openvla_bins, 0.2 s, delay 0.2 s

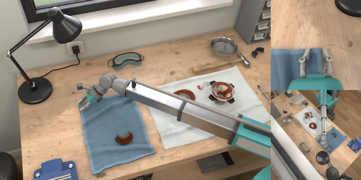R -259 76 1442, -70 60 38, -29 -73 62, 32. Camera 1990, -1 -64 -77

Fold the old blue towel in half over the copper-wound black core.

126 128 129 130 128 127 81
